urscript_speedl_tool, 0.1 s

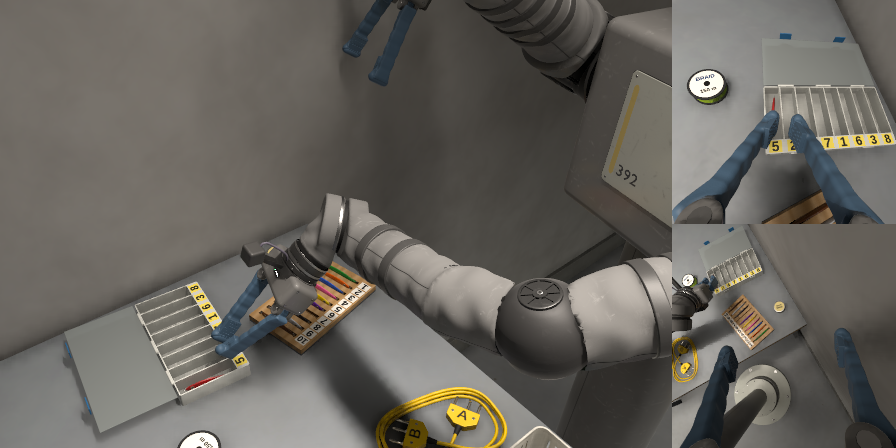R 49 408 972, -47 87 -18, -28 5 96, 124. L -164 696 617, -68 69 -23, -34 -2 94, 14. Camera 766, 0 61 79, 100 0 0

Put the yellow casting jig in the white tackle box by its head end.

speedl(in_tool([0.000, 0.000, 0.000, 0.00, 0.00, 0.00]), a=5) # right
rq_move(0) # right
speedl(in_tool([-0.064, 0.111, -0.083, -0.59, 0.07, 0.28]), a=5) # left
rq_move(226) # left
